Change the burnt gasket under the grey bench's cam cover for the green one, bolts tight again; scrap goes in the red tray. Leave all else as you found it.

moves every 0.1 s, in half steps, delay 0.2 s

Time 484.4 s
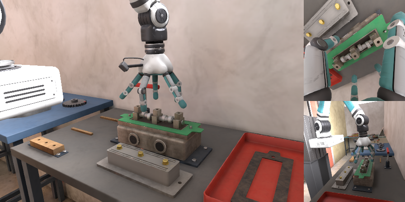C516 R500547422501600500556499583124t500430647i612464630m541556647r459557647l390464632e447407385

R472500416l496499496
R472500416
R471500418
R474514423l497499497
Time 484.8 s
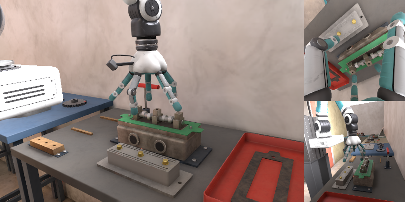C516 R494545405500600501556499583124t500430647i611464631m541556647r459557647l389464631e440402375

R478534435
R484552454
R493560477
R498550493l498499498
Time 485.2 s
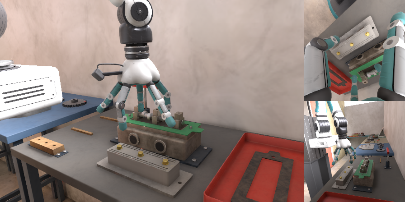C516 R489550389500600501556499583124t500430647i611464631m541556647r459557647l388464630e438401370

R500522500
hold
Rl500500499
R499500497
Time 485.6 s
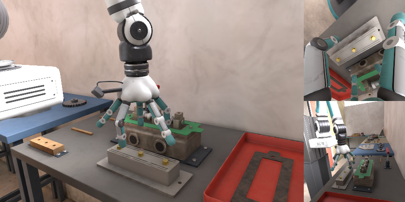C516 R488559388500600500556500583124t500430647i611464631m541556647r459557647l387463629e447404372

R499510497t500503500m498497500r501498500
R500528500500502500500t500507500m496494500r503495500
R500538500500504500500t500510500m494492500r505493500
R500540500500504500500t500509500m493491500r506491500
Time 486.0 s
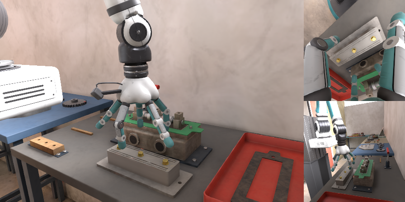C516 R488560387500600500556500583121t500432647i611464631m540555647r459556647l391465632e448405373

R500538500t500507500m493491500r507491500
R498536499500502500500m493491500r507491500
R499532497t500504500m494492500r507491500
R501528498t500506500m497496500r503496500
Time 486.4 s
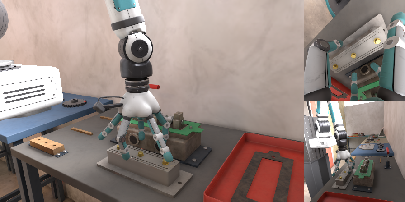C516 R488570388500600500558500581097t500442647i611464631m533545647r466546647l391465633e457410376

R498528499t500505500m498497500r503496500
R498530499t500505500
R500522500t500505500
Rt500507499i501500499m496495499r504495499l498499498
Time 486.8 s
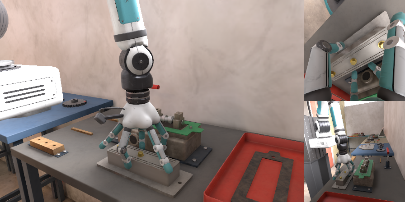C516 R488576388500600500559500581084t500448647i611464631m528539647r471540647l391465633e463415378

R498502499t500515496i498501502m492489497r508489496l502501502
Rt500501500i503499497m500501500r500500499l497500498
Rt500496501m503504501r497504501l496500497
Rt500499502i501499498m502502501r498502501l498500498
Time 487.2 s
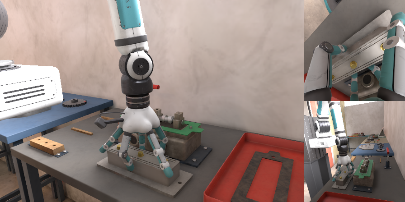C516 R488578388500600500559500581066t500460645i611464631m524533645r476533645l389463631e466417380

Rt500506501m501500501r499501501
Rt500511500m500500501
R501498498t500511500m500501500
Rt500504498i501500499m497495499r503495499l501500501
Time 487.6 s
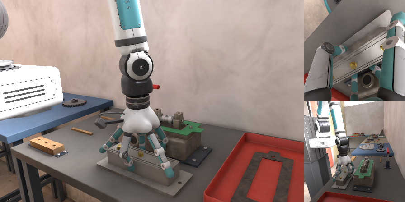C516 R488579388500600500559500581071t500460647i611464631m527536647r473537647l387463629e466417380

Rt500513494i500500501m491487496r509487496l504501504
Rt500523487i498501502m485479491r515479491l506502505
Rt500531482i495502504m482475487r518475488l506502505
R500488500i494502505m485476489r515476489l506502505
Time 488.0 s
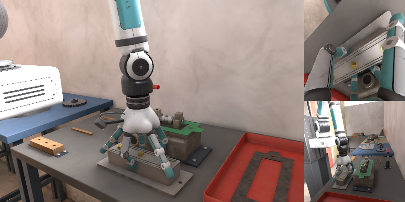C516 R488579388500600500559500581063t500465646i610464632m524534646r476534646l388464630e466417379

R498470499t500531483m486474489r514474489l506502505
R499446497i494503505m487474489r513474489l506503505
R499422497m488473488r512473488l506503505
R498410499
